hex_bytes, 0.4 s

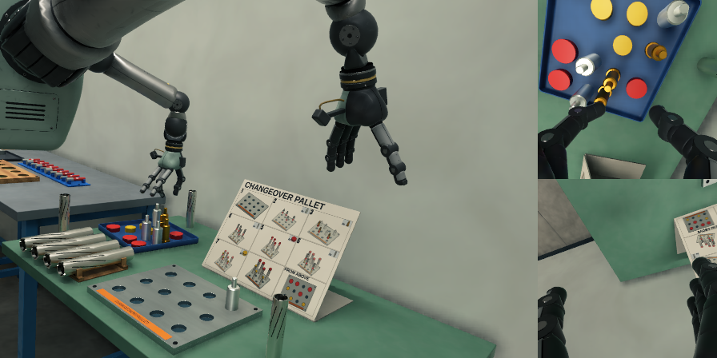R 190 98 783, 29 94 19, -55 0 83, 126, tips 0 -75 145, 23 74 147, 0 74 147, -23 74 147. L -307 356 1503, -2 100 0, 52 1 86, 45, tips 0 32 145, 23 -102 129, 0 -31 146, -23 -102 129. Base. Camera 524, 2 18 98, 99 -12 0

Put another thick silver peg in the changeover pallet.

8008047FF800800800000800800800800800800800800800800800800BD4A338BE7E87E9802A34800800800800800800800800800800800800800800800
